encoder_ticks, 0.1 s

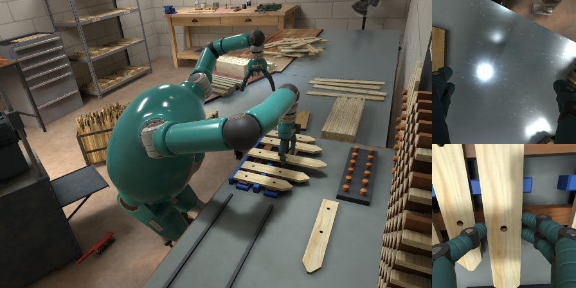R joints 132 57 -85 104 108 -85 0, 484 -73 69, 0 1 -100, 26 97 1, 41, tips 0 -30 145, 12 29 147, -12 29 147. L joints 133 122 -79 125 -65 104 -141, 336 407 144, 0 0 -100, -100 -8 0, 126, tips 0 75 145, 12 -74 147, -12 -74 147. Torso joints 351. Base. Camera 498 -1038 691, -23 83 -50, 97 21 -9
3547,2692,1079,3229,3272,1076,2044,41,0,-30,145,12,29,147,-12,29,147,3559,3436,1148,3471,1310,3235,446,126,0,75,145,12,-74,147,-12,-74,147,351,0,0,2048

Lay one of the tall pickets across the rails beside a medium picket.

3534,2692,1075,3238,3260,1086,2049,27,0,-21,143,12,22,145,-12,20,145,3559,3436,1148,3471,1310,3235,446,126,0,75,145,12,-74,147,-12,-74,147,351,0,0,2048
